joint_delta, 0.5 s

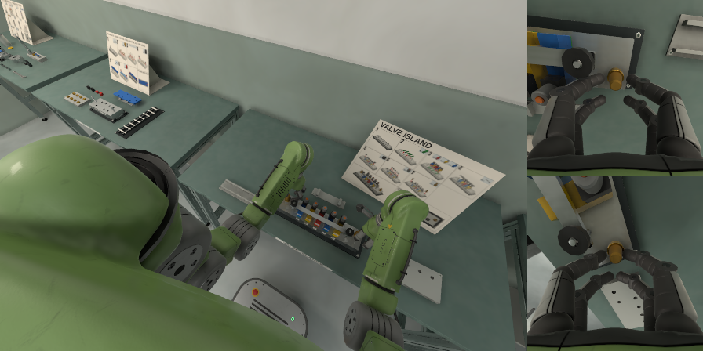R joints -4 0 23 90 118 150 142, 475 -167 64, 0 0 -100, 94 -33 0, 21, tips 17 -19 147, 18 18 146, -18 9 143, -18 -10 144. L joints -6 1 31 78 124 143 44, 498 152 64, 0 0 -100, -8 100 0, 30, tips 18 23 146, 18 -23 146, -18 -21 146, -18 21 146. Torso joints 798. Base. Camera 93 36 784, 49 30 -82, 52 -86 0

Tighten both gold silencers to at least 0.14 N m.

R499501499499500499501507t501497500i500503501m500512503r500488502 L500501499499501498501498t500500500i500501500m500499500r500501500
